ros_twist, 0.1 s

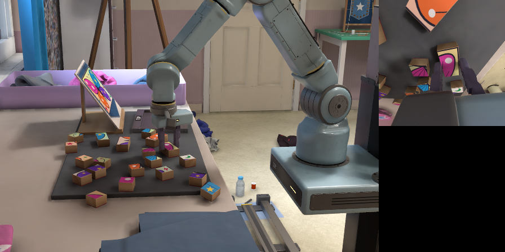R 535 89 40, 0 0 -100, -94 -34 0, 31. Camera 625 1346 482, -12 -95 -30, -99 12 1

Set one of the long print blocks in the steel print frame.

twist: {linear: {x: 0.000, y: 0.000, z: 0.055}, angular: {x: 0.00, y: 0.00, z: 0.00}}
gripper: {position: 0.026}
